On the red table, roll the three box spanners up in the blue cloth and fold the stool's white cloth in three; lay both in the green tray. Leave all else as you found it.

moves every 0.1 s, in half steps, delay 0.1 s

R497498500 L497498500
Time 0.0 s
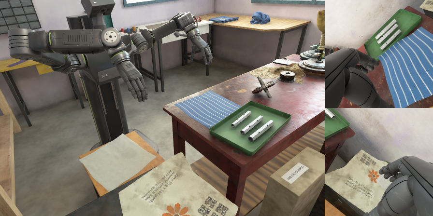C531 R470585416500600500564500423081t513490603i518589604m503590605r489590602l476588586e378539428 L539589502500600500436500577080t513510603i518411604m503410605r489410602l476412586e524557595

R497496500 L497496500
R497486500e503488500 L497486500e501486498
R497472500e503474500 L499472502e501472498
R499456502e503458500 L499456502e501456498
R499442502e503448500 L499442502e500446497
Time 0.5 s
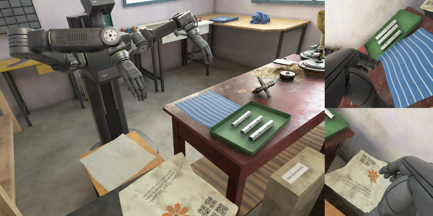C531 R470583416500600500564500423081t513490603i518589604m503590605r489590602l476588586e378535428 L539587502500600500436500577080t513510603i518411604m503410605r489410602l476412586e524554595

R499432502e502442501 L497432500e500438497
R497434500e502442501 L497432500e500438497
R497436500e500442500 L497436500e500440497
R497440500e500444500 L497438500e501442498
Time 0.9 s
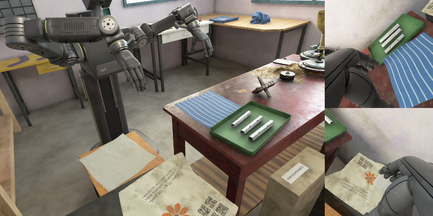C531 R470573416500600500564500423081t513490603i518589604m503590605r489590602l476588586e378526428 L539577502500600500436500577080t513510603i518411604m503410605r489410602l476412586e524544595

R497440500e501444498 L497440500e501442498
R497440500e501442498 L497440500e501440498
R496440502e501440498 L497440500e501438498
R497438503e503438500 L497438500e500436500
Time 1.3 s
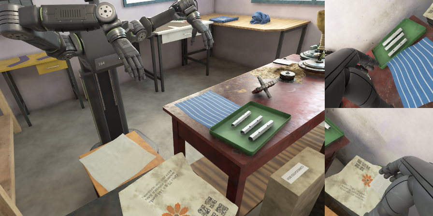C531 R470563416500600500564500423081t513490603i518589604m503590605r489590602l476588586e378517428 L539566502500600500436500577080t513510603i518411604m503410605r489410602l476412586e524535595

R499440502e503440500 L497438500e500438500
R499440502e503442500 L497438503e500438500
R497440500e503442500 L499438502e501440498
R497440500e500442500 L499440502e501440498
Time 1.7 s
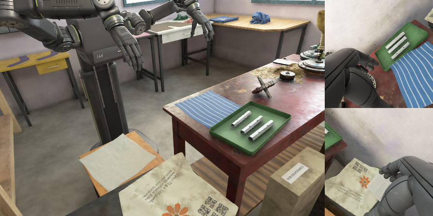C531 R470555416500600500564500423081t513490603i518589604m503590605r489590602l476588586e378508428 L539558502500600500436500577080t513510603i518411604m503410605r489410602l476412586e524526595

R497442500e500442500 L497440500e501440498
R497448500e501444498 L497446500e501442498
R497458500e503452497 L497458500e501448498
Re503468497 L497474500
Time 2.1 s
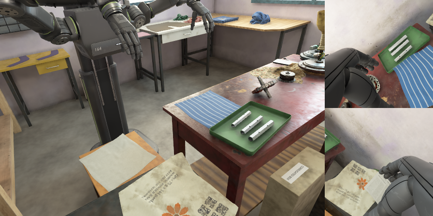C531 R470545416500600500564500423081t513490603i518589604m503590605r489590602l476588586e378499428 L539549502500600500436500577080t513510603i518411604m503410605r489410602l476412586e524517595

R497486500
hold
hold
hold
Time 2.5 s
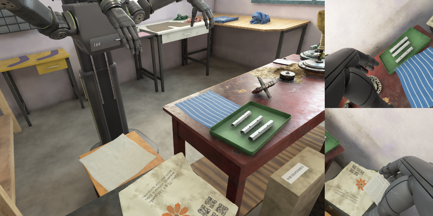C531 R470544416500600500564500423081t513490603i518589604m503590605r489590602l476588586e378497428 L539547502500600500436500577080t513510603i518411604m503410605r489410602l476412586e524515595

L496498502
L494502501501504498500
L490512494504510498500
L483524489510518498500e508502484
L474540481514528496500e513504472
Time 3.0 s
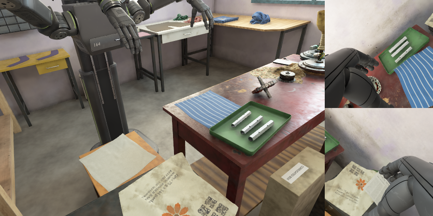C531 R470544416500600500564500423081t513490603i518589604m503590605r489590602l476588586e378497428 L538550501501600503440498580080t513510603i518411604m503410605r489410602l476412586e524515594

L464554475518540494500e518512466
L455570470521550494500e522518458
L442584467521560497500e524524450
L430596465523568498500e528538445
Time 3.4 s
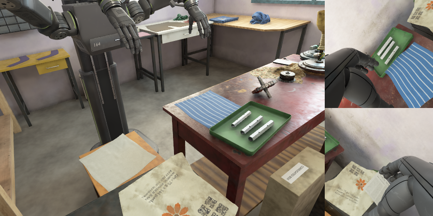C531 R470544416500600500564500423081t513490603i518589604m503590605r489590602l476588586e378497428 L531561496506599513464490593080t513510603i518411604m503410605r489410602l476412586e527517588

L419604466520576501500e527548442
L408610467517580504500e527562442
L399614471512582507500e523570444
L390612476507582511500e519580446
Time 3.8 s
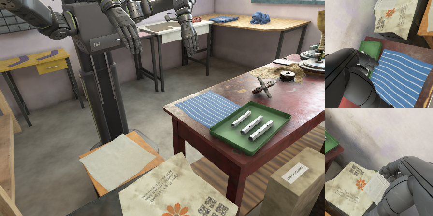C531 R470544416500600500564500423081t513490603i518589604m503590605r489590602l476588586e378497428 L518578491512597519505480598080t513510603i518411604m503410605r489410602l476412586e531525579

Re503500500 L385608482501580514500e513590453
L382600488494576516500e507598464
L386590493490570518500e500598472
L390578497486562520500e494598482
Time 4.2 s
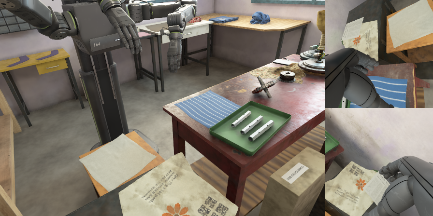C531 R470544416500600500564500423081t513490603i518589604m503590605r489590602l476588586e378497428 L502592489511598514541482590080t513510603i518411604m503410605r489410602l476412586e533539573

L401566500485554518500e489592488
L412554502485544518500e485586496
L427542504486536517500e486570498
L441530505487526513500e486556501
